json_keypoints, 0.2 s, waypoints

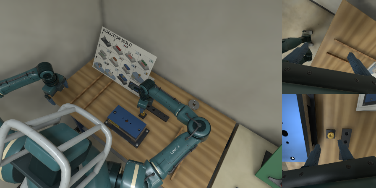R 467 -182 124, 0 1 -100, 99 -15 0, 49. L 406 280 164, 0 0 -100, 99 -16 0, 110. Base. Camera -19 -206 1042, 53 5 -85, 21 -97 7
{"right": {"points": [467.6, -182.6, 244.4, 433.3, -176.5, 124.6, 501.0, -186.9, 124.3]}, "left": {"points": [405.7, 280.0, 283.7, 470.5, 270.0, 164.0, 342.2, 290.8, 163.4]}, "base": [0.0, 0.0, 0.000]}

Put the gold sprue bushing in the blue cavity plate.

{"right": {"points": [472.0, -185.5, 205.7, 439.9, -180.9, 85.5, 505.7, -190.0, 85.9]}, "left": {"points": [405.6, 280.0, 283.8, 470.3, 269.9, 164.1, 342.0, 290.8, 163.6]}, "base": [-0.1, -0.1, 0.000]}
